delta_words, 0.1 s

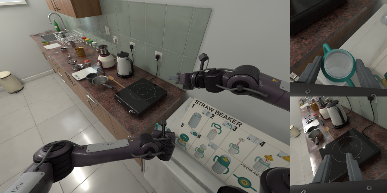R 142 332 490, -49 45 75, 87 31 38, 28. L 95 594 354, 10 63 77, 99 0 -13, 63. Base. Camera 699, 0 68 73, 100 0 0

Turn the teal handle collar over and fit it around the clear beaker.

R right 0 L down 4 tipaway 0 open 15
